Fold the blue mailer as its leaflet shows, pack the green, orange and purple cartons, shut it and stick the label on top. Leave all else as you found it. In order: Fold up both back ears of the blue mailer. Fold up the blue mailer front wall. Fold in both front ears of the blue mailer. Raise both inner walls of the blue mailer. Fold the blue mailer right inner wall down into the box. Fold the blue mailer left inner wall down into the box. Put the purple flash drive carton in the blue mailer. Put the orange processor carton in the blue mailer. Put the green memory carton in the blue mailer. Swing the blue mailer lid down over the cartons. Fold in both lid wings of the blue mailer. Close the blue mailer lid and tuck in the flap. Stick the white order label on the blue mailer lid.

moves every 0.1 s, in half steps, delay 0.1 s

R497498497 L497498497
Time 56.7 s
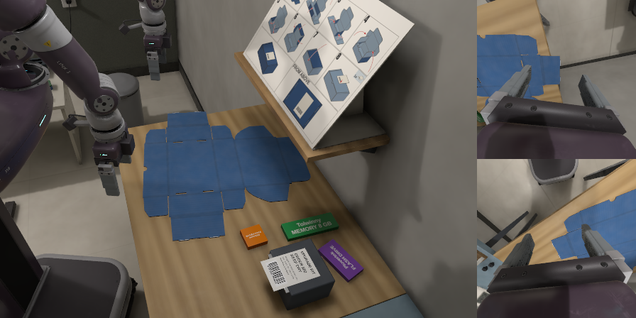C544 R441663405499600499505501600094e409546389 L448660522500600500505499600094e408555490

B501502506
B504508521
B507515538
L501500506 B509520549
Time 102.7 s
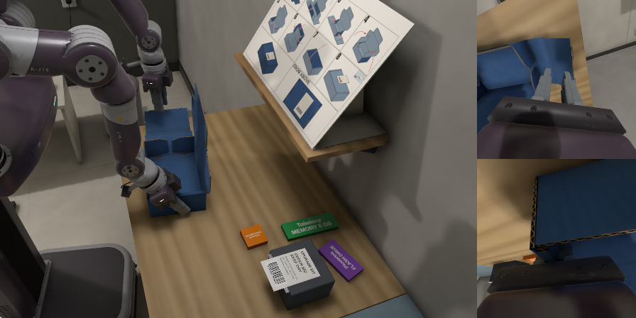C544 R476704416549587511479500598013e440585406 L452675496511599503503496600000e410559486

L493530567507454462500
L497542556508474461500
L502556539506488460500
L505560524501496460500
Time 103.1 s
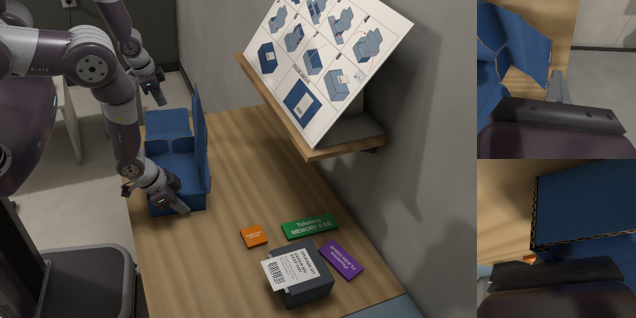C544 R476704416549587511479500598013e440585406 L452684508537592511478497597000e407567492

L503550507500500471500
L501536497500502487500
Re503510503 L500518496e496524500
hold
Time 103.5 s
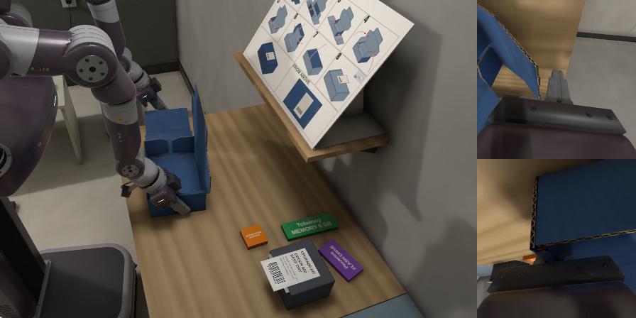C544 R476704416549587511479500598013e440584407 L453692509549587511478500598000e408576495

hold
hold
hold
hold
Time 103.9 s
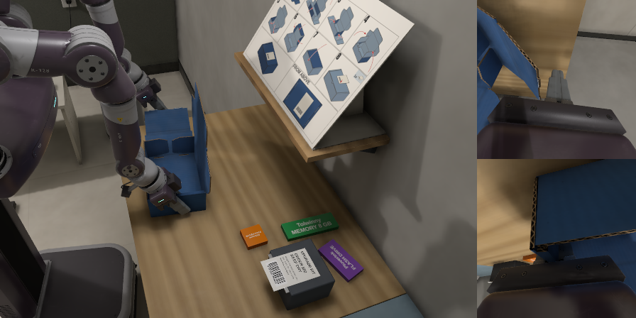C544 R476704416549587511479500598013e440584407 L452692509549587511478500598000e407576494

L501500497
L501502497
hold
hold
L502498499
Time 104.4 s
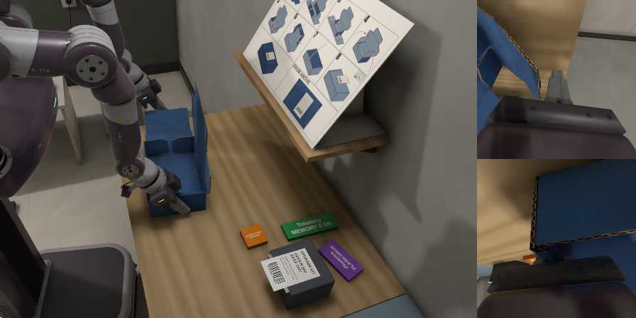C544 R476704416549587511479500598013e440584407 L453693508549587511478500598000e407576494

hold
L506482484
L515454460500502500500
L518438443
L517440437500502500500
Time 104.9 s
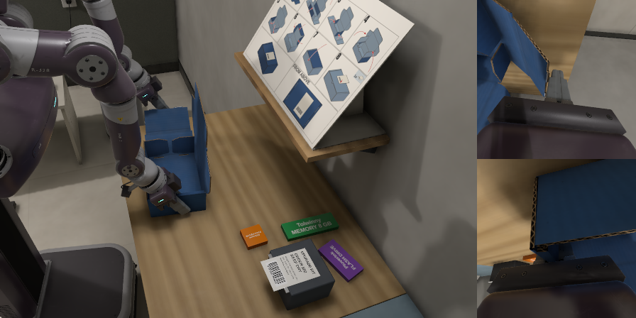C544 R476704416549587511479500598013e440585407 L455684501549586511479500598000e405569488

Re502510499 L516448433e493456455
L516458429
L517474431
L514490441
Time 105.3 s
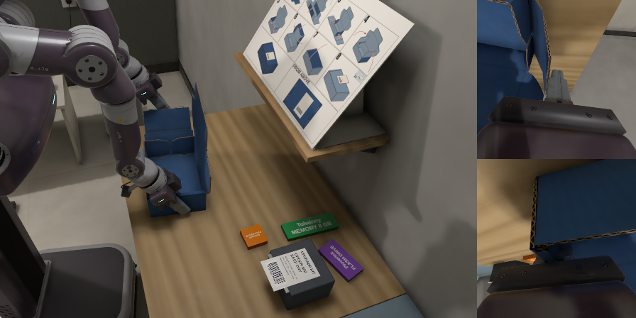C544 R476704416549587511479500598013e440585407 L458675487549586511479500598000e404561479

L511496451
L509500456
L508506461500500500530
L508518465
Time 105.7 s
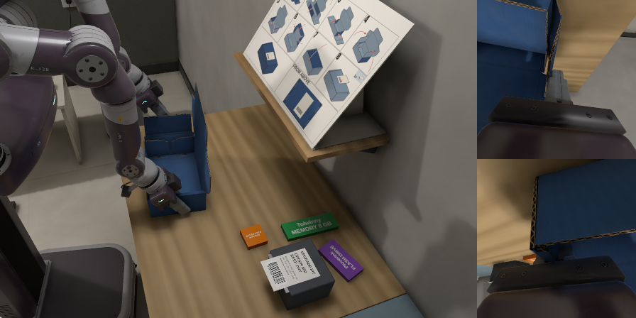C544 R476704416549587511479500598013e440584406 L460676477549586511479500598000e408561473

L510536469496500500540
L511552471490502498526
L513554472488502497531
L512544474486500498500
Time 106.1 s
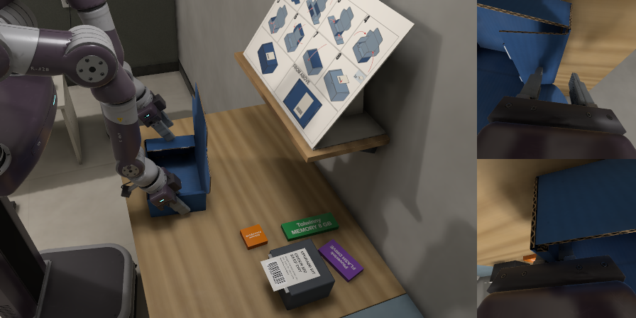C544 R476704416549587511479500598013e440584406 L463685471550586506479505598071e412570470

L511534482488500497500
L510526489
L507524497499500498486
L506524504500500500500
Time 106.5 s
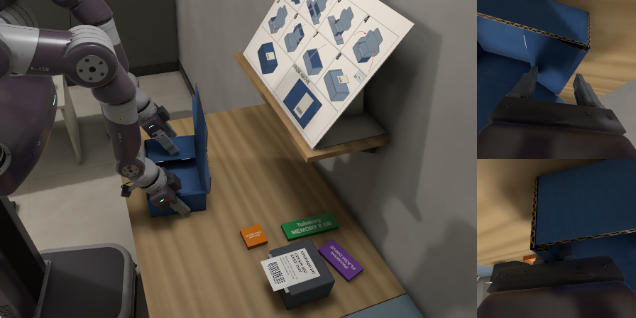C544 R476704416548587510480500598013e440584407 L465692468551586501479511597071e413577470

L504528509501500502477
L503530512503500501500
L503528512507500501468
L503524512512500501500
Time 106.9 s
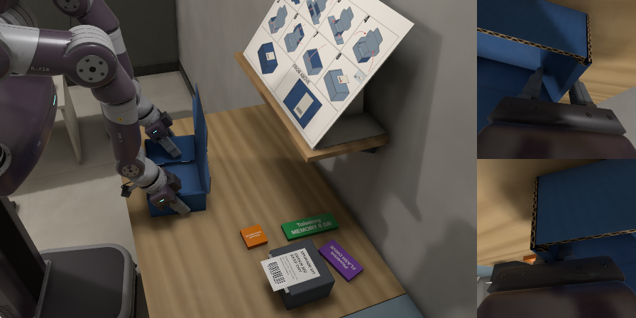C544 R476704416548587510480500598013e440584407 L466698470550586503479508598039e417582470

L503516512512500501491
L499508512512500501500
L496502511510500502493
L496500511
